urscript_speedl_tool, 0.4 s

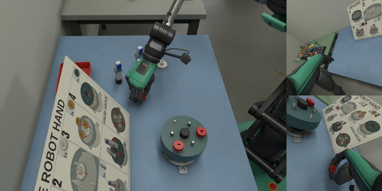R 8 662 524, -3 100 1, -62 -1 -78, 19, tips 15 28 124, 24 61 125, 7 62 125, -10 43 56, -22 42 51. L 341 445 75, 0 100 0, 75 0 66, 96, tips 15 12 123, 21 -106 124, 4 -106 125, -12 -107 122, -28 -104 102. Base. Camera 686, 2 78 62, 100 -2 0

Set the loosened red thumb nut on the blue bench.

speedl(in_tool([0.001, -0.001, 0.011, 0.00, 0.00, 0.00]), a=5) # right
rq_move(200) # right
set_thumb([-0.002, -0.021, 0.004]) # right
set_index([0.001, 0.011, 0.002]) # right
set_middle([0.001, 0.016, 0.005]) # right
set_ring([0.000, 0.000, 0.000]) # right
set_little([0.000, 0.000, 0.000]) # right
speedl(in_tool([0.000, 0.000, 0.000, 0.00, 0.00, 0.00]), a=5) # left
rq_move(0) # left
set_thumb([0.000, 0.000, 0.000]) # left
set_index([0.000, 0.000, 0.000]) # left
set_middle([0.000, 0.000, 0.000]) # left
set_ring([0.000, 0.000, 0.000]) # left
set_little([0.000, 0.000, 0.000]) # left
set_base([0.000, 0.000, 0.000])
